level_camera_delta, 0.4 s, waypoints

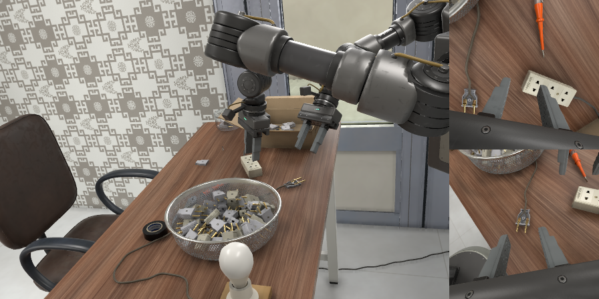R 161 497 1071, -52 71 -48, -68 0 73, 43. L 7 497 1080, -15 99 2, -34 -7 94, 41. Camera 1335, -6 40 91, 99 14 0

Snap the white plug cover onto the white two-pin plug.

R528475527500500500500 L378518615494548531500
